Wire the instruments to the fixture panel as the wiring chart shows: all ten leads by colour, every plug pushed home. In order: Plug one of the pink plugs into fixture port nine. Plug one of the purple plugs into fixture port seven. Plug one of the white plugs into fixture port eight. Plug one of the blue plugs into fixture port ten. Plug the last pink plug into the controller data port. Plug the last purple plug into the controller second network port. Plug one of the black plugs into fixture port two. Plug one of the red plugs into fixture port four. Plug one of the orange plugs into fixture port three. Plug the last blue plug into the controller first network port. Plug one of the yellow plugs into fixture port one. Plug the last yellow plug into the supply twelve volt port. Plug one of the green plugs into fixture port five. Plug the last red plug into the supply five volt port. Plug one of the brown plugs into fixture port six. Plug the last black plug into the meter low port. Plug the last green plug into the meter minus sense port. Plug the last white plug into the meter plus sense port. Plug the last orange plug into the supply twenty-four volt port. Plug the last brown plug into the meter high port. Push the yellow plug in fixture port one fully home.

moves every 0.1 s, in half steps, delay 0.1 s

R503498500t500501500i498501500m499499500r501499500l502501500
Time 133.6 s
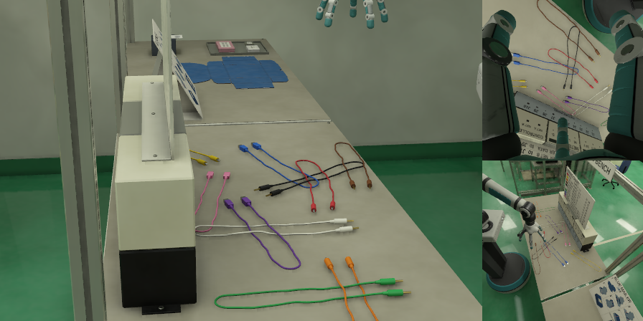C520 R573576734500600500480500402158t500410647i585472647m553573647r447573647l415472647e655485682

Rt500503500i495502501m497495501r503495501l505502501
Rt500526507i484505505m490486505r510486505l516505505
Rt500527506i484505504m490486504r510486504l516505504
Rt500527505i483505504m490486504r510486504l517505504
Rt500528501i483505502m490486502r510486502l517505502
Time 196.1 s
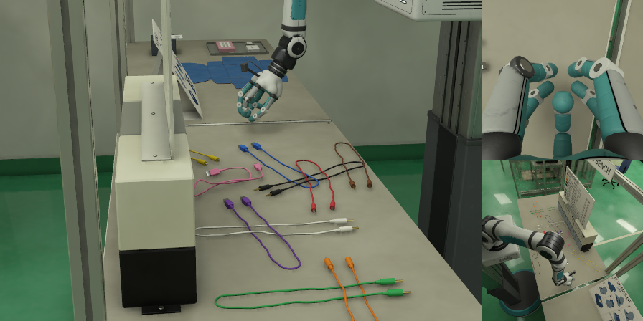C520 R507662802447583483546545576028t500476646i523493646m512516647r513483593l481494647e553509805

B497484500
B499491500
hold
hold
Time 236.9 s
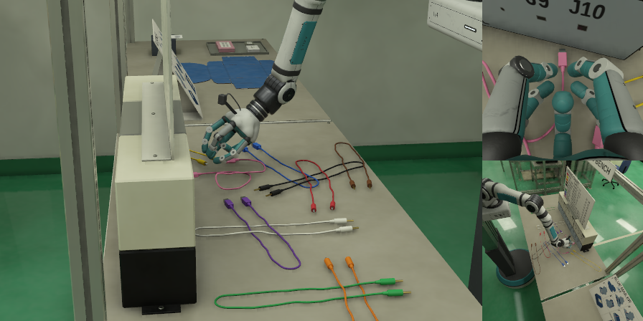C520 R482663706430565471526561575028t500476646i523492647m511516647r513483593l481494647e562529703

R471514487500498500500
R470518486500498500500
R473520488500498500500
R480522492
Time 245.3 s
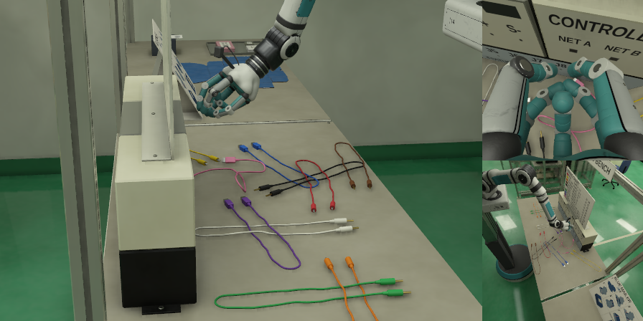C520 R484629683427564477533563571019t500476646i523492647m506504642r513483593l496500638e569497675

R539578531500538500500
R512586528501540499500
R487586523503536497500
R468578514504528496500
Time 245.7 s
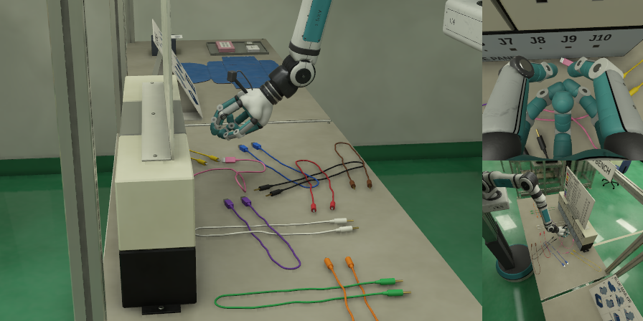C520 R488645689424565495549562561019t500476646i523492647m506504642r513483593l496500638e566506676

R458564507504520496500
R462544503
R470528497501504499500
R480514498
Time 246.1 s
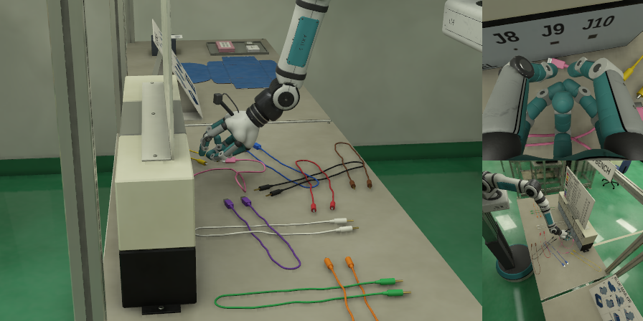C520 R480658691426567505558560555019t500476646i523492647m506504642r513483593l496500638e562521672

R489506498
hold
R499498499
hold
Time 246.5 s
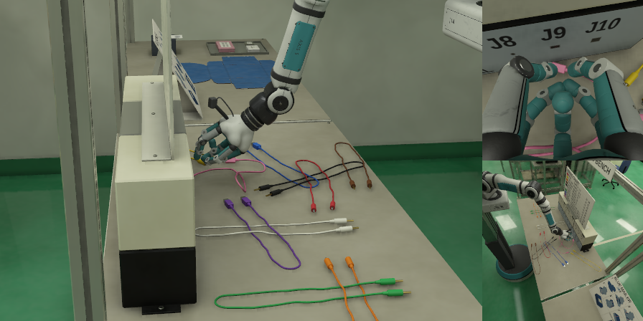C520 R477660691426567505558560555019t500476646i523492647m506504642r513483593l496500638e561524670

R501498499
Rm503508504l497498504
Rm504509503l486495508
Rm504509503
Rm504507502l488496505
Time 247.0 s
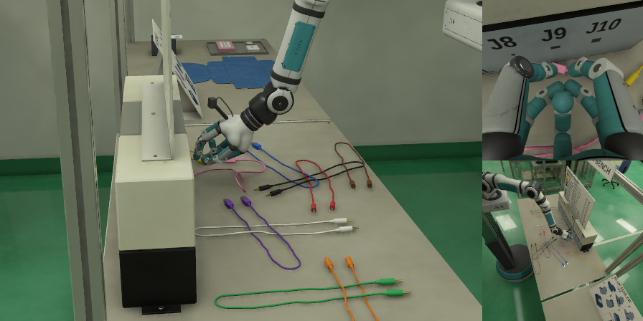C520 R477660691426567505558560555022t500476646i523492647m507509645r513483593l492498641e561524670

hold
Rm502503501
hold
hold
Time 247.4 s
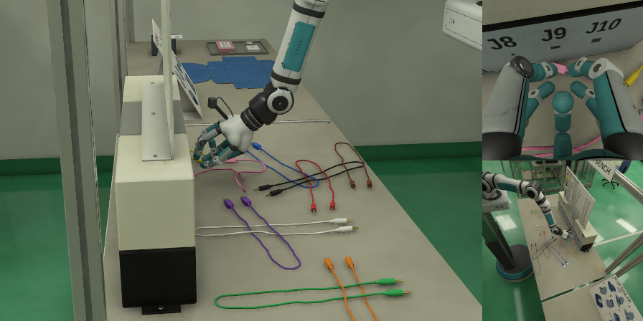C520 R477660691426567505558560555028t500476646i523492647m512516647r513483593l481494646e561524670

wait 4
R501498501
hold
hold
hold
R507492498
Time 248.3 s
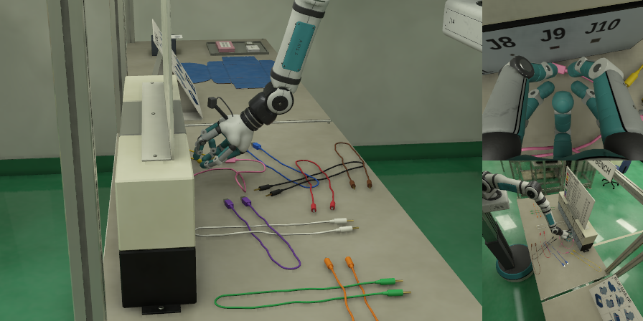C520 R477660691426567505558560555028t500476646i523492647m512516647r513483593l481494646e561524670

R511486497
R518484495500498500500
R529484489500494497500
R542486481501488493500
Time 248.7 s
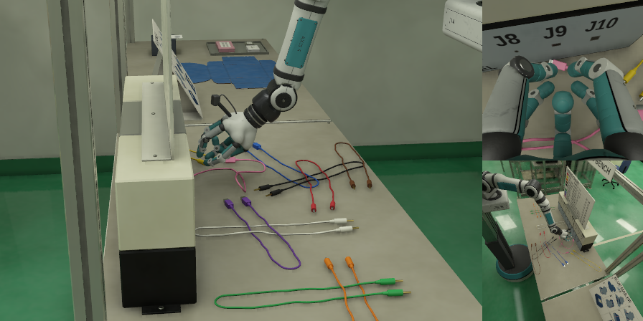C520 R481657690427568504558559556028t500476646i523492647m512516647r513483593l481494646e561520671

R553492475501484490500
R560500471501480487500
R564504466499476486500
R567508464501476484500
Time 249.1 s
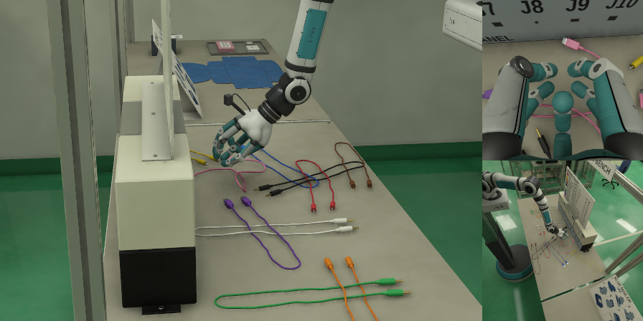C520 R493657683433574494554554565028t500476646i523492647m512516647r513483593l481494646e563513673

R565506465501476484500
R558506467501478487500
R547504473501482490500
R536504479500486492500
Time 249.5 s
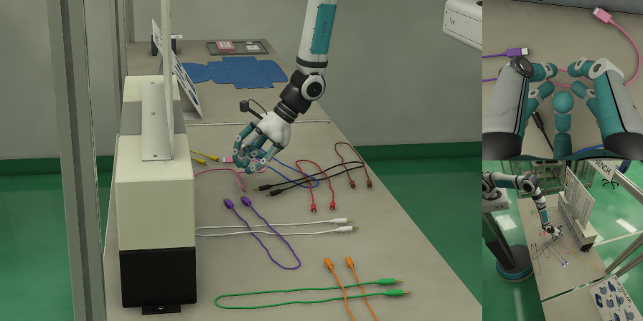C520 R506659676442580486548548574028t500476646i523492647m512516647r513483593l481494646e564510674

R525502488500492494500
R514500494500496497500
hold
hold
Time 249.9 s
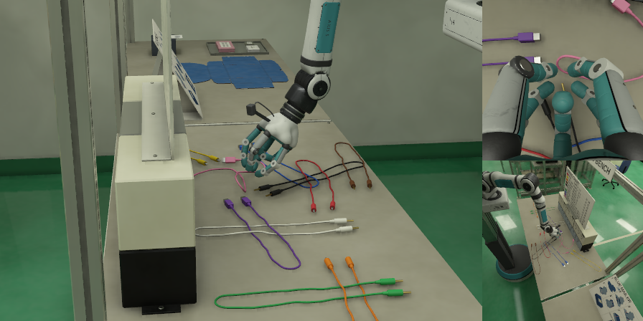C520 R509659675445582483546546576028t500476646i523492647m512516647r513483593l481494646e565509674

R494504497
R486510492
R477520487
R473528485
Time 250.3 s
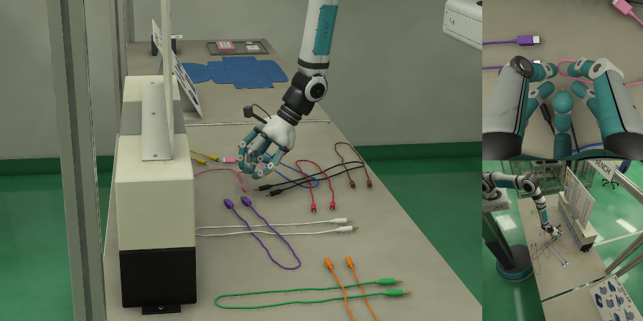C520 R507661674445582483546547576028t500476646i523492647m512516647r513483593l481494646e564511673

R473532485
R477534487
R487532491
R496524496
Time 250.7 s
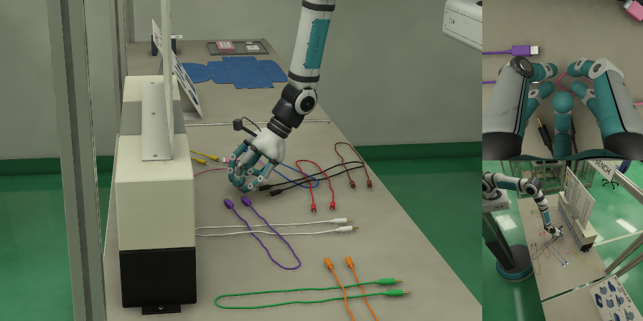C520 R501669671445582483546546576028t500476646i523492647m512516647r513483593l481494646e561518670

R500514500
R501508501
hold
Rm499503501l499501502
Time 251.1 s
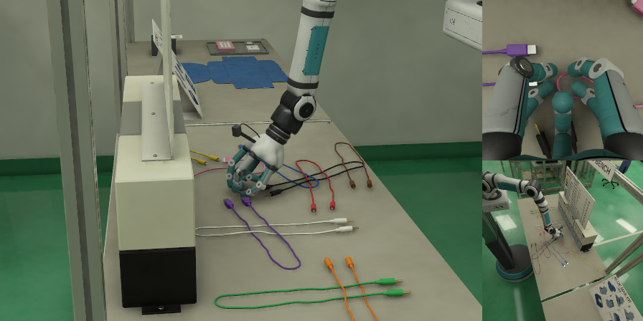C520 R501672671445582483546547576027t500476646i523492647m512515646r513483593l481493646e561523670

R501502499m499504501l498502502
Rm499506501l497502502
Rm493496500l506505500
Rm492493497l511505496
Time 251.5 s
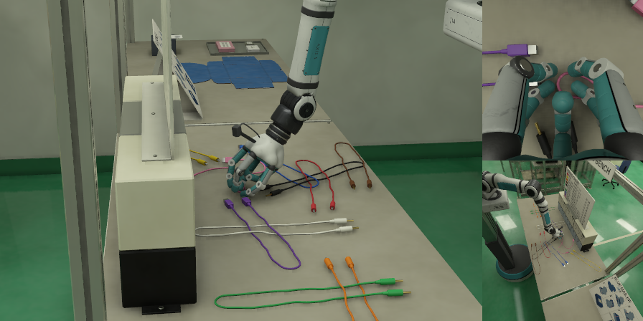C520 R501672670445582483546547576028t500476646i523492647m512516646r513483593l482494646e561522670

Rl510505495
Rm497498499l504502498
Rm497497499l504502498
Rm496497498
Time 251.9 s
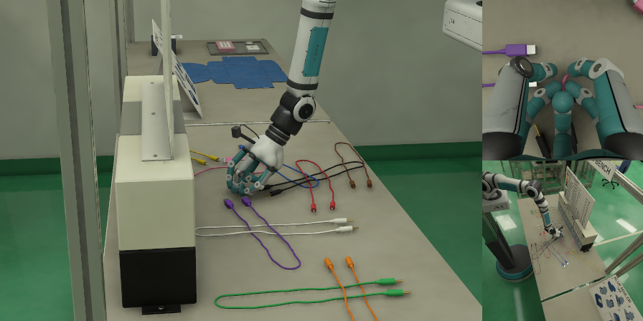C520 R500672670445582483546546576022t500476646i523492647m506509644r513483593l491498644e560523670

Rm495496498
Rm496497498
hold
hold
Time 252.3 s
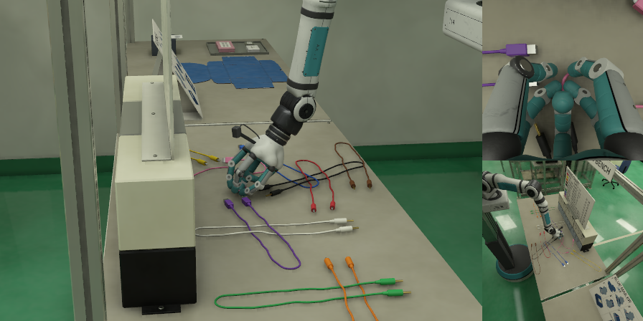C520 R501672670445582483546546576020t500476646i523492647m505508644r513483593l491498644e560523670

R491498497
R480498498
R469498496
R459498494
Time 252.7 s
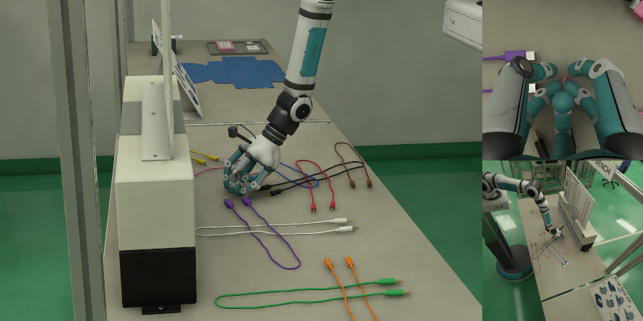C520 R497672670445582483546547576020t500476646i523492647m505508644r513483593l491498644e560523669

R456498492
R456498492m496497498
R460498485m495496498
R465498476
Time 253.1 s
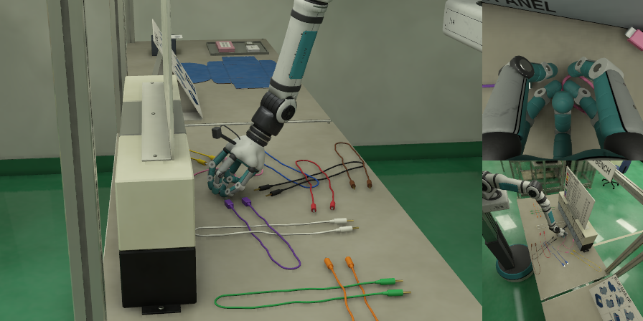C520 R486672668445582483546546576020t500476646i523492647m504507645r513483593l491497644e558527664

R471498470m495496497
R472498466m494495497
R476498464
R483498460
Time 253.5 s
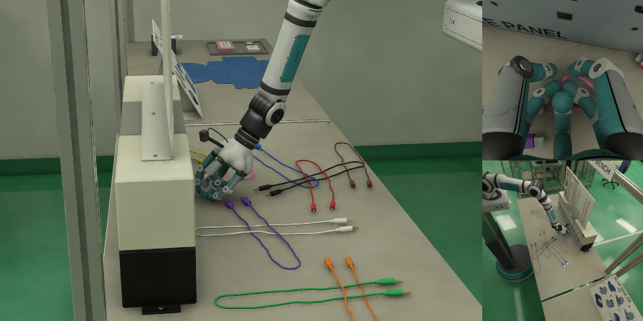C520 R481672662445582483546546576019t500476646i523492647m504507645r513483593l490497645e557528660

R494500456m494495497l504503497
R503500453
R507498452
R507500452m494495496
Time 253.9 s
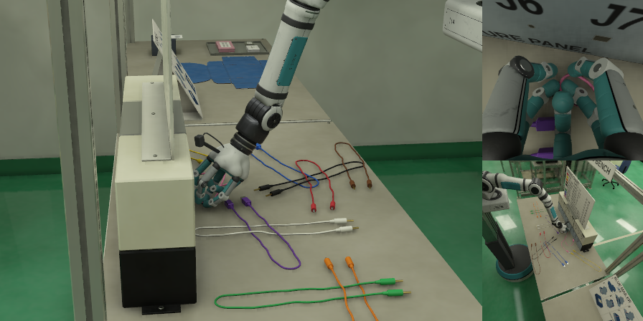C520 R479672651445582483546546576018t500476646i523492647m503505645r513483593l489495645e555528652

R505500453
R508500456m494495496
R507498463
R506498473
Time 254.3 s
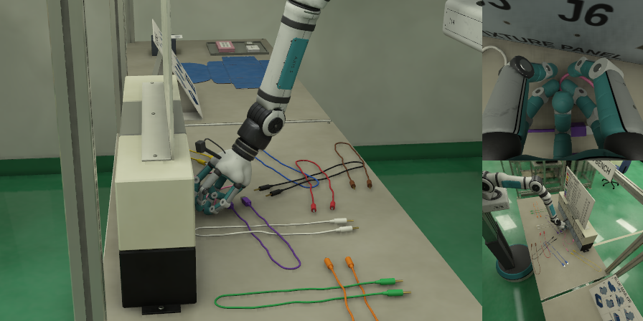C520 R480672642445582483546546576018t500476646i523492647m502505645r513483593l489495645e553526646

R502500486m494495496
hold
Rm494495496
hold
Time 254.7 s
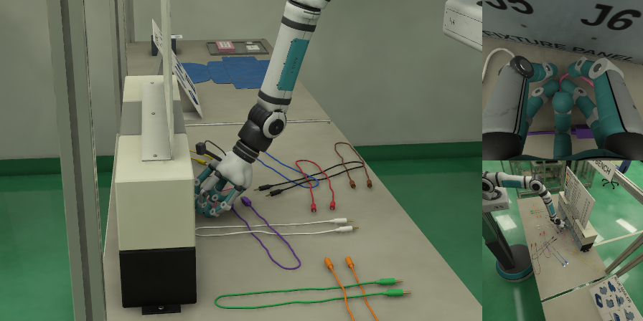C520 R481672640445582483546546576018t500476646i523492647m502505645r513483593l489495645e553526645

Rm504506501l497501499
Rl494500501
Rl493499502
Rm504506501l491498503
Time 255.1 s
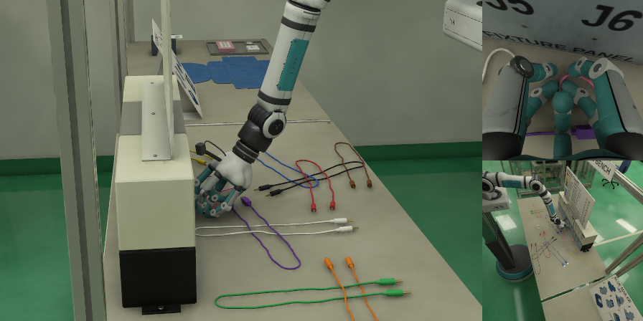C520 R480672640445582483546546576020t500476646i523492647m504507645r513483593l486495645e553526645

Rm504506501l488498504
Rm504506501l487499504
Rm504506500l486499504
Rm504508501l484499505
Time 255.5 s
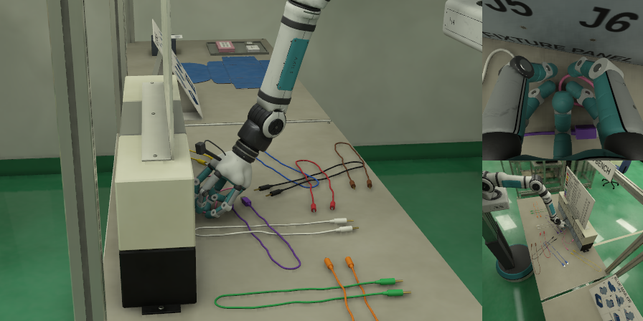C520 R480672640445582483546547576024t500476646i523492647m507512645r513483593l483494645e553526645

Rm506510503l484500505
Rm505508505l486501505
Rm502503503l488502504
Rm500500502l490502504
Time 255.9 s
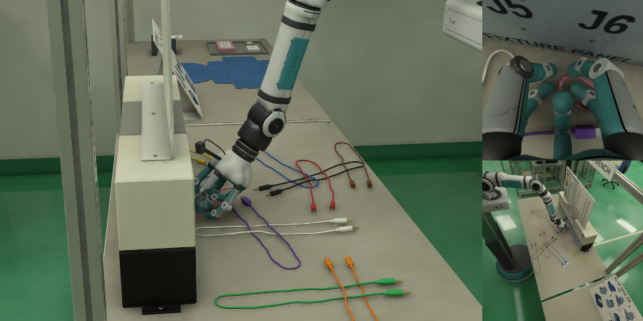C520 R480671640445581483546547576028t500476646i523492647m511517646r513483593l480493646e553526645

Rm499498502l492503504
Rm498497501l494504503
Rl495504503
Rm496494500l506505500
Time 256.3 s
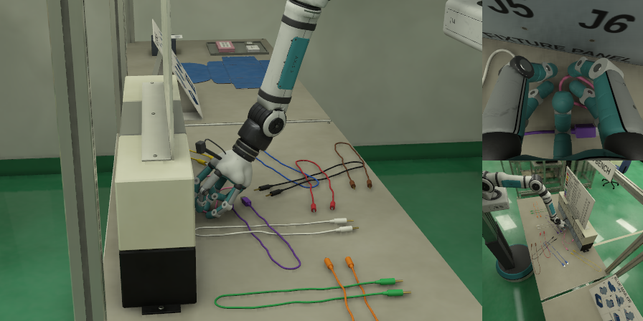C520 R480671640445582483546547576026t500476646i523492647m510513647r513483593l481494647e553526645

Rm491488492l511505496
Rm492490493l509505496
R500502503m494493494l507505496
Rm497497496l505503497
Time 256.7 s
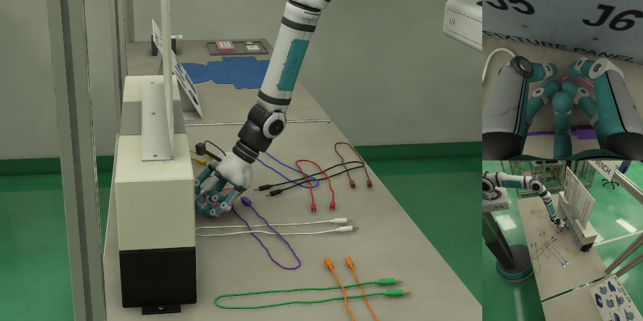C520 R480672639445582483546547576018t500476646i523492647m504505643r513483593l489496644e553527645

Rl506504497
Rm497497497l507504497
Rl506503497
hold
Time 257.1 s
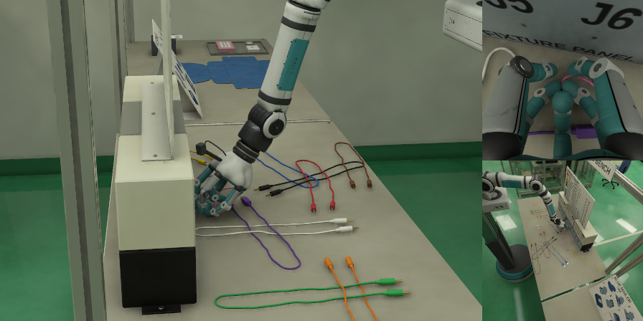C520 R481672640445582483546546576019t500476646i524492647m505505643r513483593l491497644e553526645

hold
R503498494
R504498484500498500500
R505498477500494500500
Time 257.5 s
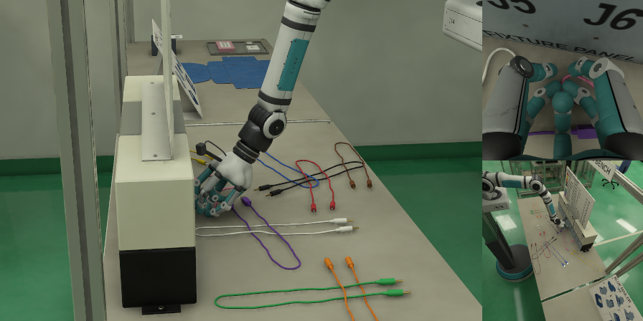C520 R481672638445582483546546576019t500476646i524492647m505505643r513483593l491497644e553526644

R506498470500494500500
R507498469500494500500
R507498469500494500500
R506498476500494500500
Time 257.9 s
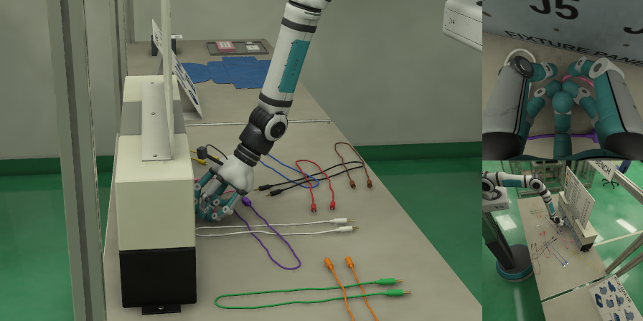C520 R482672631446582481542546578019t500476646i524492647m505505643r513483593l491497644e553526641

R505498483
hold
hold
hold
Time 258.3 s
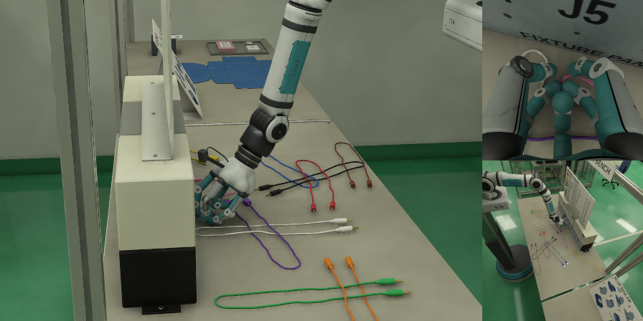C520 R482672629446582480541546579019t500476646i524492647m505505643r513483593l491497644e553526639

hold
hold
Rm505508503l493498502
R503498500l491497502
Rm506509503l491497502
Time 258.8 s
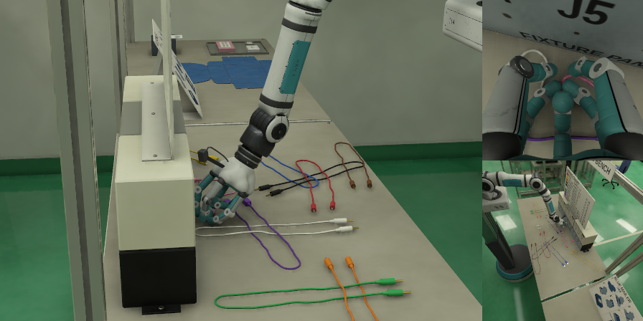C520 R482672629446582480541546579021t500476646i524492647m506508644r513483593l489497644e553526639

Rm504506502l491497502
Rm505508503l490497503
Rm507511504l488497504
Rm507512504l486497504
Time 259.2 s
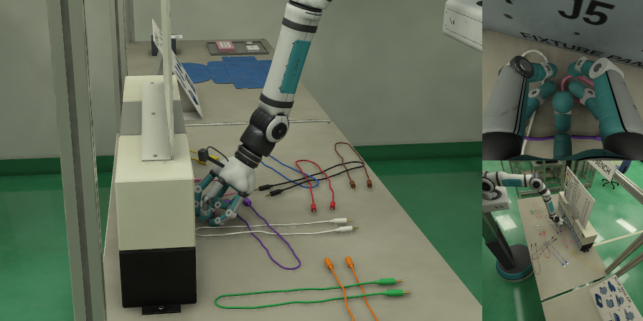C520 R482672629446582480541546579026t500476646i524492647m511514645r513483593l482493645e553525639

Rm507513505l487498505
Rl490500504
Rm502509503l494502503
hold
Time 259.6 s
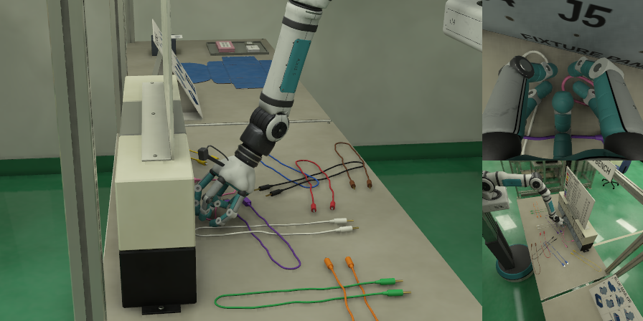C520 R482671629446582480541546579030t500476646i524492647m514518647r513483593l478492647e553525639

hold
R504500501
R504492501
R507478504m497496499l503501499
